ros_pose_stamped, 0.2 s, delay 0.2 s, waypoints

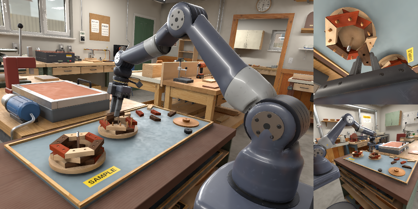R 657 -22 1000, 1 20 -98, -98 18 2, 27. Base. Camera -10 536 1286, 60 -75 -27, -77 -64 7
pose: {position: {x: 0.6574, y: -0.0220, z: 1.0003}, orientation: {x: -0.637, y: 0.764, z: 0.075, w: 0.071}}
gripper: {position: 0.0269}
base: {forward: 0.0000, left: 0.0000, turn_left: 0.000}

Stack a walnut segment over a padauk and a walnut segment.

pose: {position: {x: 0.6316, y: -0.0693, z: 1.0003}, orientation: {x: -0.740, y: 0.662, z: 0.096, w: 0.072}}
gripper: {position: 0.0005}
base: {forward: -0.0002, left: 0.0001, turn_left: 0.000}
